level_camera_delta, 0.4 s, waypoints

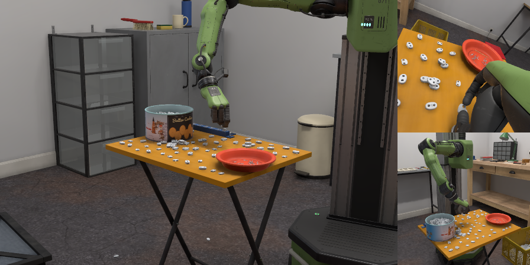R 78 388 1635, 8 100 4, 33 1 -94, 4, tips 18 33 106, 18 59 108, 6 44 65, -10 43 57. Base. Camera 444, 0 24 97, 100 -1 0

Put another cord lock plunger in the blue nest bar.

R500500502500500500496t500503498i500496498m500500501r500500500 B500500398
